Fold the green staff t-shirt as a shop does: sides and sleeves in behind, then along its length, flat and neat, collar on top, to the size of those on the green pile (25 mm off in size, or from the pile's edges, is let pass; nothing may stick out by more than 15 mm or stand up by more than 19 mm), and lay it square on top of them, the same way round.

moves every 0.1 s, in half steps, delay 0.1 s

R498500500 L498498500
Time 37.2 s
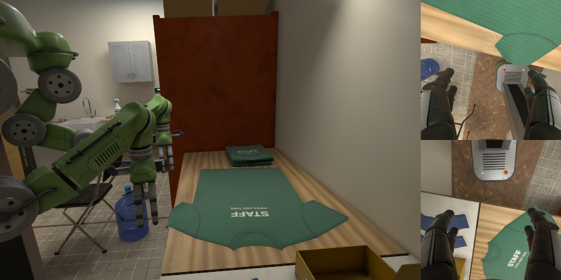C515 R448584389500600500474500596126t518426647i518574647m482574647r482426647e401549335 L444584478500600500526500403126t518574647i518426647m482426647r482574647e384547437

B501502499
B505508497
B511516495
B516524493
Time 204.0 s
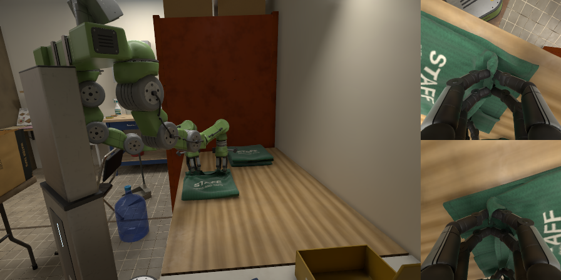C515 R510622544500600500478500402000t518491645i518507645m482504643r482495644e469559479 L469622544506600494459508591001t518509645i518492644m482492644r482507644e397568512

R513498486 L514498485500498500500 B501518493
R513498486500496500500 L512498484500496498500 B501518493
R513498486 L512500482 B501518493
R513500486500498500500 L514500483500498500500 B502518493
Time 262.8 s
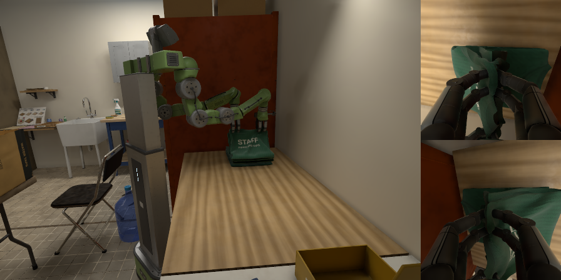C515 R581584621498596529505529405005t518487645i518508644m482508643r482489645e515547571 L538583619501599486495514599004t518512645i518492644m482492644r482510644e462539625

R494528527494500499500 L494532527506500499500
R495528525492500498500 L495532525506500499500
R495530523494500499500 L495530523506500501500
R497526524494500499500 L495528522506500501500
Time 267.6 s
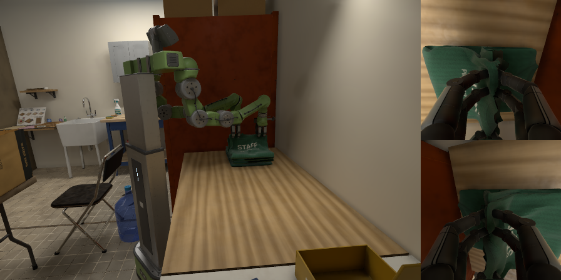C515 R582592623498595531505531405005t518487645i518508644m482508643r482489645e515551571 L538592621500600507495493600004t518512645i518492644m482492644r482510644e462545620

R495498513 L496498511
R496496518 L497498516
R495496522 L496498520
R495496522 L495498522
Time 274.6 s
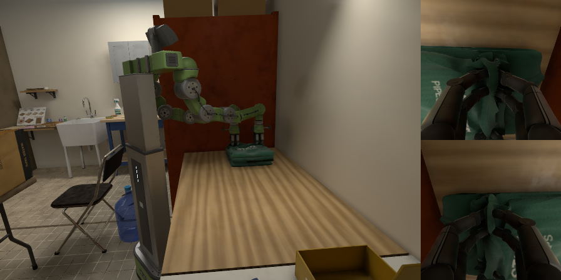C515 R581612636500600507505507400005t518487645i518509644m482509644r482489645e519548587 L538612634501600501495500600004t518512645i518492644m482492644r482510644e461554628

R497500503504500501500 L495498503502500500500
R497492503506500499500 L495490503504500501500
R496482501510500500500 L496482501506502501500
R496474499512500501500 L496474499506502501500
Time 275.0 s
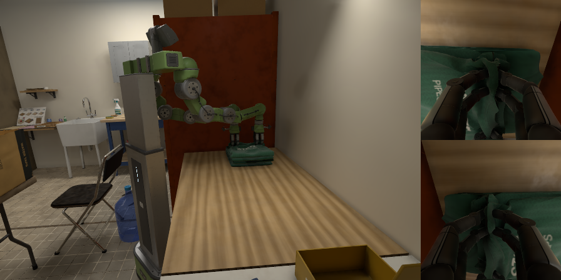C515 R581611636499600510506510401005t518487645i518509644m482509644r482489645e518549585 L537610635500600502495498600003t518512645i518492644m482492644r482510644e460553627

R497468497512502501500 L495466497506500499500
R497464497512500501500 L495464497506500499500
R496462499514500501500 L496462499508500500500
R498462500514500501500 L498464502508500502500
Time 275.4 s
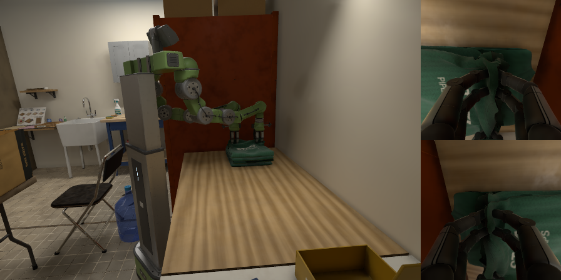C515 R581604636499598518505518402005t518487645i518508644m482508644r482489645e517550582 L537604635500600506495494600003t518512645i518492644m482493644r482510644e460551626

R499462506514500501500 L496464507510500502500
R497462514512500501500 L497462514510500500500
R496464518512500501500 L496466518510500500500
R495468522514500501500 L495470522510500500500
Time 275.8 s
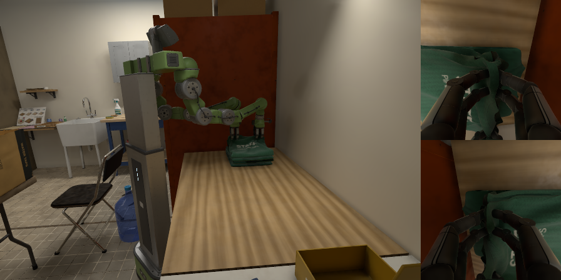C515 R581597638499596528505528404005t518487645i518508644m482508644r482489645e517549580 L537596637500599513495487599003t518512645i518493644m482493644r482510644e461548625

R495478522512500501500 L493480523510500502500
R497488524510500500500i500472484 L495488523508500502500
R496494526510500500500 L495494525508500500500
R496496528510500500500 L494496529508500500500
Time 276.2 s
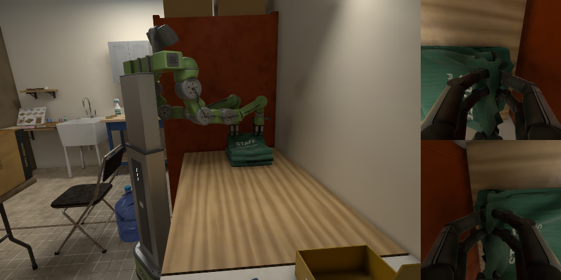C515 R581593643498594535505535407005t518487646i518508644m482508643r482489645e518549581 L537593642499598519495481598003t518512645i518493643m482493644r482510644e462547626

R494496527508500500500 L494498529508500500500
R496496528508500500500 L494498527508500500500
R495498525 L495498523506500501500
R495498522504500501500 L496498520504500501500
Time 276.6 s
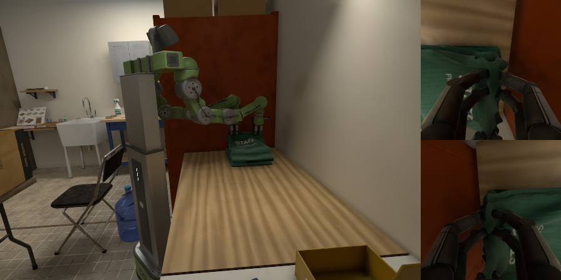C515 R580593650498591541505541409005t518487646i518508644m482508643r482489645e518549582 L537593648499597525495475597003t518512645i518493643m482493644r482510644e462548627

R497498514 L495498515504500501500
R496498507504502499500 L494500509
L495498503
Le502510500
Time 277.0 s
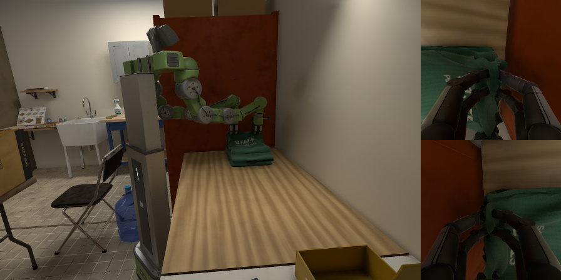C515 R580593652498591542504542410005t518487646i518508644m482508643r482489645e518550583 L537593650498596526495474596003t518512645i518493643m482493643r482510644e462548628

R498496500500500500500
hold
hold
hold
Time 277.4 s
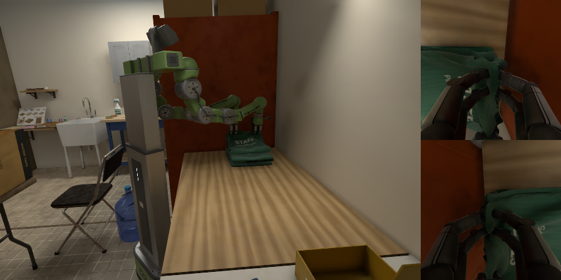C515 R580593652498591542504542410005t518487646i518508644m482508643r482489645e518549583 L537592650499596526495474596003t518512645i518493643m482493643r482510644e462548628

hold
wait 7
R498498502 L497498503
R497498505 L497498505
R496498509 L496498509
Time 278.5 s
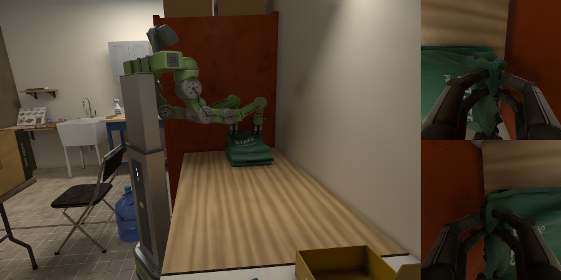C515 R580593653498591542504542410005t518487646i518508644m482508643r482489645e518549583 L537592651499596526495474596003t518512645i518493643m482493643r482510644e462548628

R497500514 L495500513
R496500518 L496500518
R496500520 L497502522500502498500
R495502522 L497504524
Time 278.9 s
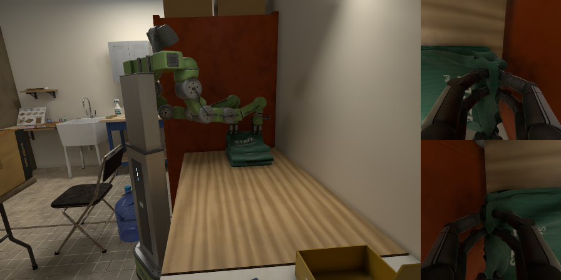C515 R580593656498591542504542410005t518487646i518508644m482508643r482489645e519548585 L537593655499596526496474596003t518512645i518493643m482493643r482510644e462549629

R495506522 L495506522
R497506516498502498500 L497506516
R497510512 L496510511500500500500
R496514507498500500500 L496516509
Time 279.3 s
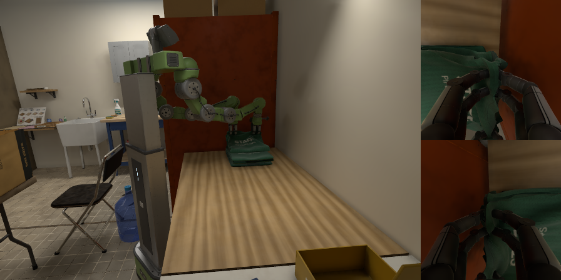C515 R580595660499591541504541409005t518487646i518508644m482508643r482489645e519548588 L537595658499597526496474596003t518512645i518493643m482493643r482510644e462550631

R497520505498500500500 L494522507498500500500
R497524505496500499500 L495526505
R497530505 L495530503
R497530503496500499500 L497530503
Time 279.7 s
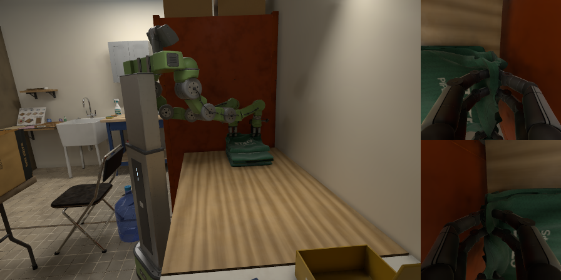C515 R580601661498592539504539408005t518487646i518508644m482508643r482489645e520549589 L537601659499597525496475597003t518512645i518493643m482493644r482510644e461552632

R498528502496500499500 L498528502498500500500
R498522500494500499500 L496524501496500499500
R497520497490500498500 L496522499492500498500
R497518497488500497500 L497520497490500498500
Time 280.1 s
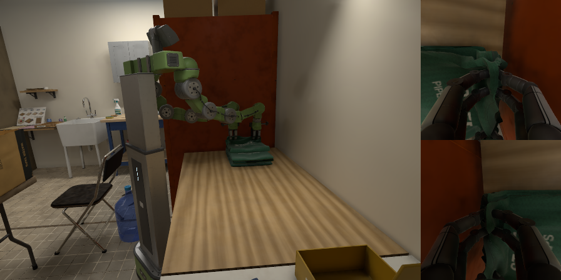C515 R580606661499594535504535406005t518487646i518508644m482508643r482489645e520549591 L537606660499597522496478597003t518512645i518493643m482493644r482510644e461554633

R497516495486502499500 L497516495490502500500
R497514493486502499500 L497514493490502500500
R498512491486500499500 L498512491490500500500
R498512489486500499500 L498510491490500498500
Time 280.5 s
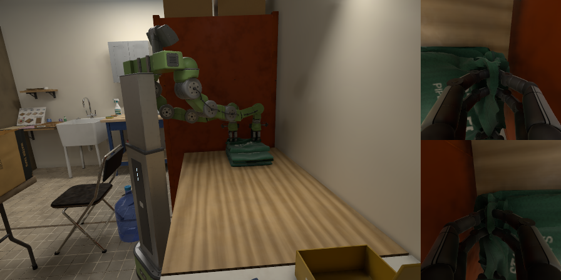C515 R580610660499597525504525403005t518487646i518508644m482508644r482489645e521546594 L537610658500599515496485599003t518512645i518493643m482493644r482510644e461554634

R496510489486500499500 L498510489490500498500
R496508489486500499500i500472483 L496510489492500500500
R497510487486500499500 L497508487492500500500
R497510485488500499500 L497508487492500500500
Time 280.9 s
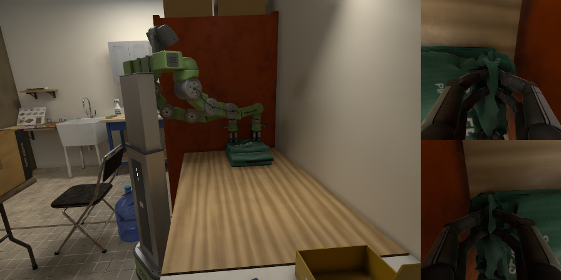C515 R580611658499599516504516401005t518487646i518509644m482508644r482489645e523542597 L537611656500600509496491600003t518512645i518493644m482493644r482510644e461554635

R498510483490500500500 L499508487492500500500
R498508483490500498500 L498506489494500501500
R497508487492500498500 L498506489
R498508489494500499500 L498506491496500499500
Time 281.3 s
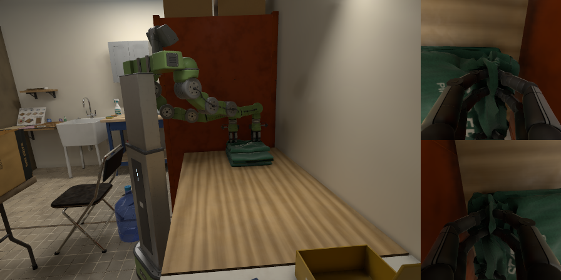C515 R580611656500599511504511401005t518487645i518509644m482508644r482489645e523540598 L537612654500600505496495600003t518512645i518493644m482493644r482510644e461553635

R498508489496500501500 L497506493
hold
hold
R497506493498500500500
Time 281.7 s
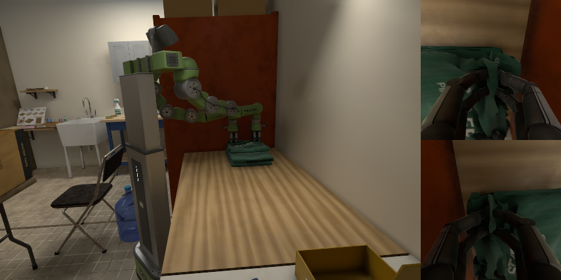C515 R581611656500600509504509400005t518487645i518509644m482508644r482489645e523539599 L537612654501600504496496600003t518512645i518492644m482493644r482510644e461554635

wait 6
Ri500472483m500473484r500530483 Li500527484r500471483
R497506493498500500500t500515493i500481490m500482491r500521490 L497504495498500500500t500486493i500518491m500517491r500480490
R497506493496500501500t500503498i500497498m500498499r500505498 Lt500498499i500501499m500501499r500496498
Rt500496501i500508502m500508503r500495502 L497504497498500502500t500505502i500491503m500491503r500506502
R497504493496500499500t500492501i500512502m500512503r500491502 L497504497498500502500t500508502i500487503m500487503r500511502
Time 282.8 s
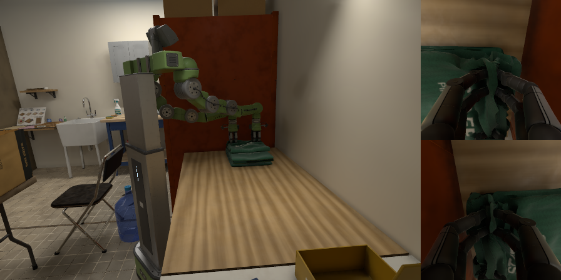C515 R581612655499600507504507400009t518486646i518511645m482511645r482487645e524537600 L537612653501600503496497600007t518513645i518490645m482490644r482511645e461553635

Rt500494501i500510502 L497502497498500500500m500488503
R495502495496500499500t500492501i500512501m500513501r500490501 L497502497498500500500t500509501i500487502m500486502r500512502
R495502495i500509501 L497502497498500500500t500506500i500491501r500507501
Rt501493500i500511500m500512500r500491500 L498502498498500500500t500508500i500488500m500488500r500509501
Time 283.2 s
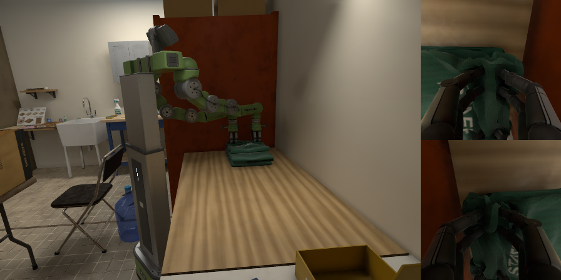C515 R581612655500600505504505400030t518477647i518523646m482523647r482477647e524537600 L537612653501600502496498600029t518523647i518478647m482478647r482523647e461553635

R495502495498500500500t501494500m500509500r500493500 L498500498498500500500m500491500r500507500
R495500495496500499500t501493500i500508500m500509500r500493500 L497500497498500500500t500507500i500490500m500490500r500508500
Rt500493500i500508500m500508500r500493500 L497500497498500500500t500507500i500491500m500491500r500508500
Rr500494500
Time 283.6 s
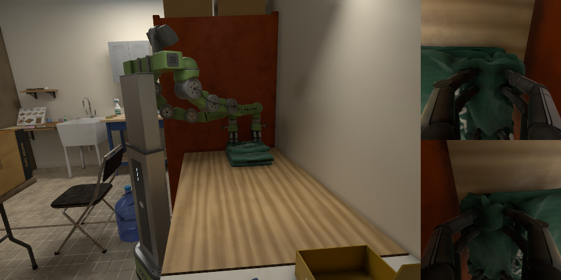C515 R581612654500600503504503400045t519470647i518531646m482531646r482470647e524536601 L537612653501600501496499600045t518530647i518469646m482469647r482530647e461554635

Rt499503500i500497500m500497500r500503500 Lt500502500i500497500m500497500r500502500
Rt499512498i500486498m500486498r500514497 Lt500492498i500510498m500510498r500489498
R495500495t500520495i500474493m500474493r500527492 L498500498t500482496i500523495m500523495r500476494
Rt500523492i500469489m500470489r500531488 Lt500475492i500534488m500534488r500466487
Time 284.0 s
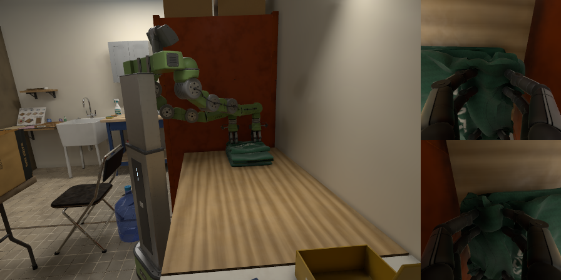C515 R581612654500600503504503400019t518481644i518516643m482517643r482483643e524536601 L537612653501600500496500600025t518521644i518480644m482480644r482519644e461553636

Rt500515495i500480493m500479493r500522493 Lt500480493i500528489m500528489r500472488
Rt500503499i500495498m500494498r500507498 Lt500493498i500511496m500511496r500489496
Rt500492502i500510503m500508503r500493503 Lt500507502i500492503m500493503r500507503
Rt500486503i500518505m500517504r500484504 L497500497t500515505i500482506m500482506r500518506
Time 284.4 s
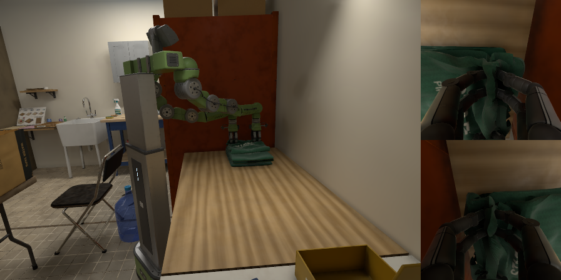C515 R581612654500600503504503400012t518483643i518512642m482514642r482486643e524536600 L537612652501600500496500600011t518515643i518488641m482488642r482512642e461553636

Rt500485503i500519505m500518504r500483504 Lt500516504i500480505m500481505r500520505
Rt500488502m500516503r500484503 Lt500514503i500482504m500483504r500519504
Rm500511502r500488502 Lt500509501i500487502m500493501r500513502
Rt500499501i500504501m500508502 Li500491501r500509501
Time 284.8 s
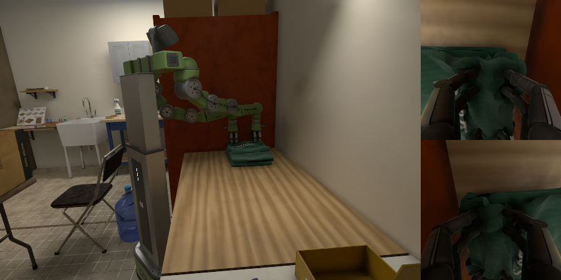C515 R581612654500600503504503400045t518468646i518529646m482531646r482469647e524536600 L537612652501600500496500600048t518532647i518468647m482469647r482532647e461554635

Rt500500501i500506501m500508501r500492501 Lt500505500i500492500m500498500r500507500
hold
R497500495t500498500i500508500m500507500r500494500 Lt501504500i500493500m500497500r500505500
Rt500497500m500506500 L498500498i500495500r500503500
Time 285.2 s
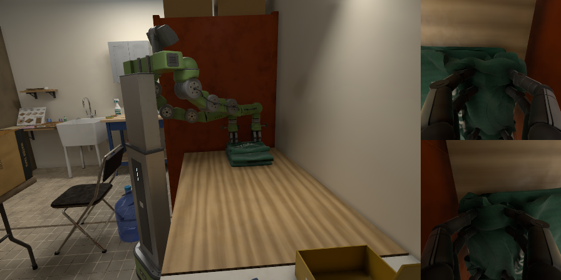C515 R581612654500600503504503400049t518468647i518533647m482536647r482463647e524536600 L537612652501600500496500600058t518537647i518463647m482468647r482538647e461554635

R495500493i500506500r500498500 Lt500498499i500503499m500505499r500496499
Rt500498499i500504500m500503500r500500499 Lt500491499i500513498m500513498r500487498
Rt500501499i500501500m500501500r500499499 Lt500484497i500522496m500521495r500478496
R497500497t500506499i500493499m500493499r500506499 Lt500483497i500523495m500522494r500477495
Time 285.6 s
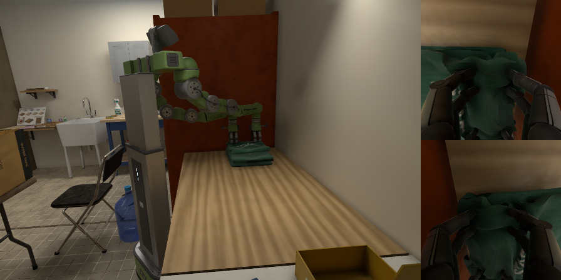C515 R581612654500600503504503400054t518465646i518536647m482538647r482462647e524537600 L537612652501600500496500600042t519530646i518472645m482478645r482529645e461554635

Rt500510499i500487498m500487498r500512499 Li500514497m500513497r500486497
Rt500512498i500483497m500483497r500517498 Lt500494500i500505500m500505500r500494500
Ri500488498m500488498r500513498 Lt500498501i500500502m500500502r500499501
Rt500502499i500497499m500496499r500504499 Lt500503502i500495503m500494503r500503502
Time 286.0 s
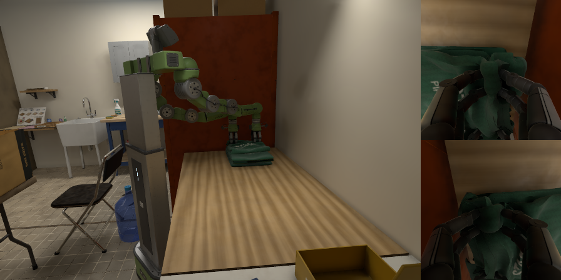C515 R581612654500600503504503400029t518476645i518521644m482523644r482475645e524537600 L537612652501600500496500600021t519520645i518483644m482488643r482519644e461554635

Rt500493502i500509502m500507502r500494501 L497500497t500510502i500487503m500484503r500511502
Rt500488502i500515503m500513502r500489502 Lt500515502i500482502m500478503r500516502
Rt500488502i500514502m500513502r500489502 Lt500514501i500483501m500480502r500516502
Ri500510501m500511501r500491501 Lt500511500i500490500r500513500
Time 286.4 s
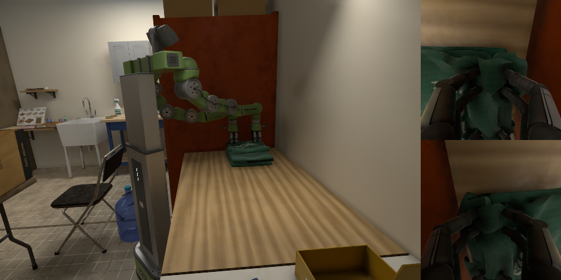C515 R581612654500600503504503400048t518467647i518531646m482532646r482467646e524537600 L537612652501600500496500600049t519533647i518469647m482470647r482532646e461554635

Rt500497500i500507500m500509501r500493500 Lt500507500i500494500m500494500r500508500
Ri500506500r500495500 Lm500496500r500503500
Rt500499500i500507500m500508500r500495500 L498498500t499504500i500495500m500495500r500501500
R497498495i500507500r500496500 Lt499500500i500495500
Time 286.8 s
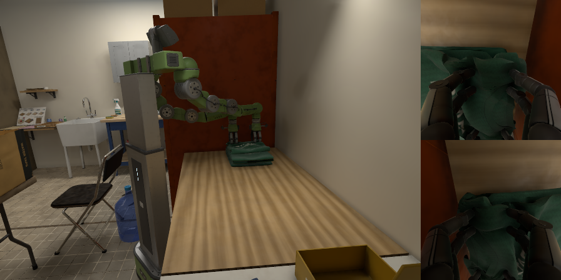C515 R581612654500600503504503400057t518463647i518537646m482538647r482461647e524537600 L537612652501600500496500600060t519540647i518464646m482464647r482538647e461554635

Rt500497500i500508500m500508500r500495500 Lt500501500i500493500m500493499r500502500
R495500493t500497500i500507501 L497500497t500499500i500494500
Rt500496500i500507501m500506500r500496500 Lt500502500i500493500m500493499r500503500
Rt500497500i500507500m500506500r500496500 Lt500502500i500494500m500494500
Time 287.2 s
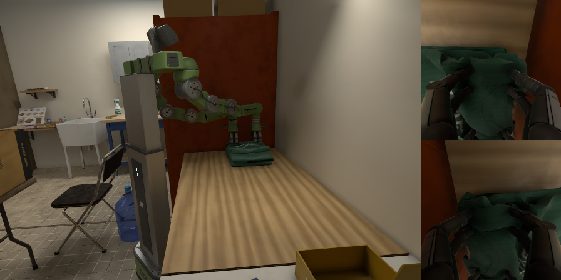C515 R581612653500600503504503400066t518460647i518542647m482543647r482457646e523537600 L537612652501600500496500600066t518540647i518458646m482458646r482540646e461554635

Ri500506500m500505500 L499498496r500502500
R497500495r500498500
Ri500503500m500502500 Lm500499500
Rt500503500i500497500m500497500r500504500 Li500498500
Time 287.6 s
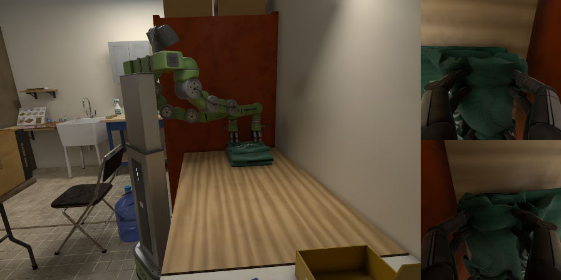C515 R581612653500600503504503400070t518458647i518545647m482546646r482455646e524537600 L537612651501600500496500600071t518542647i518455646m482455646r482541646e461554635

Rt500507499i500490499m500490499r500510499 Li500499500m500500501
Rt500508499i500488499m500488499r500512499 Li500500501m500501501
Rt500507499
R497498497t500505500m500494500r500506500 Li500500501m500501500
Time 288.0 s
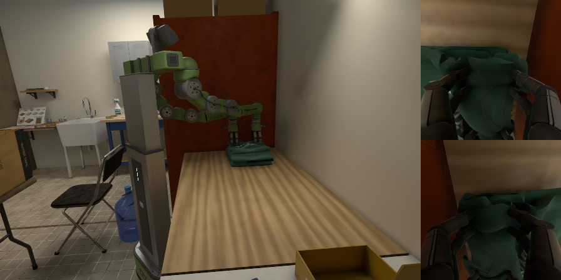C515 R581612653500600503504503400051t518466646i518534646m482535645r482465646e524538600 L537612651501600500496500600070t518542647i518457647m482457647r482541646e461554635

Rt500504500 Lm500501500
Li500500499
Ri500499501m500499501 Li500500499m500501500
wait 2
R497496497 L496498499i500500501
R495494497r500500501 L496494499i500499501r500501500
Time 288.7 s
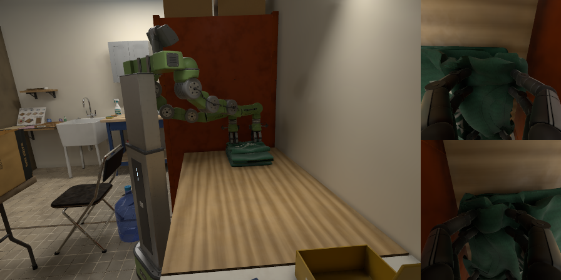C515 R581612653500600503504503400047t518469646i518533647m482534646r482467646e524538600 L537612651501600500496500600068t518542647i518458646m482458647r482542646e461554635

R495488497 L498486500
R496480499 L498480500t500501500i500498500m500499500r500502500
R496474499502500500500i500501500 L496474499
R495470497 L496470499
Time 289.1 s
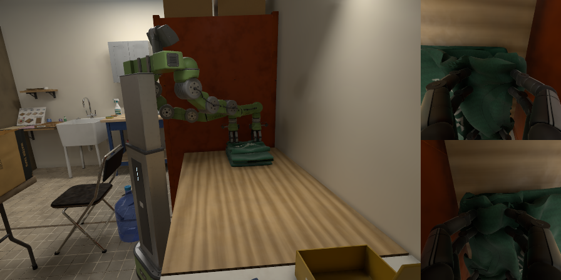C515 R581609653500600503505503400046t518469646i518532647m482533647r482466647e523538599 L537609651501600500496500600070t518543647i518457647m482458647r482543646e461552635

R495468495 L497468497t500502500m500498500r500502500
R497466495502500500500t500500501 L497468497r500501500
R497468495t500498501i500502500m500502500r500498500 L497468497t500505500i500496500m500494500r500505500
R497470493502500500500i500501500m500501500r500500499 L499468496498500500500t500501500i500499500m500499500r500501500
